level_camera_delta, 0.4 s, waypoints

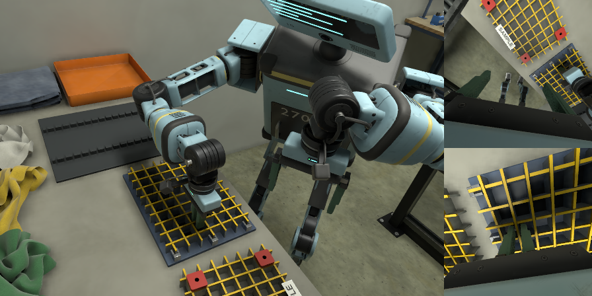R 10 689 584, -1 100 -1, -51 0 86, 13. L 207 473 483, 0 100 0, -91 0 42, 110. Base. Camera 730, 6 61 79, 99 -10 0

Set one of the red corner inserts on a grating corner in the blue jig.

R483457539500500501539 L500500500 B500500500
